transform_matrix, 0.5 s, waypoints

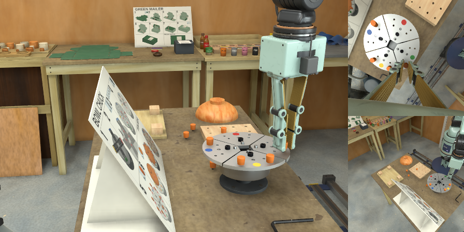R 761 396 129, 0 0 -100, -93 -38 0, 16. Base. Camera 1117 1251 507, -11 -94 -34, -99 11 -1
matrix: 0.380 -0.925 0.001 0.761 -0.925 -0.380 -0.004 0.396 0.004 0.001 -1.000 0.129; gripper: 0.016
base: 0.000 0.000 0.000

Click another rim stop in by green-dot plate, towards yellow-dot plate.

matrix: 0.376 -0.927 0.003 0.761 -0.927 -0.376 -0.001 0.396 0.003 -0.003 -1.000 0.117; gripper: 0.000
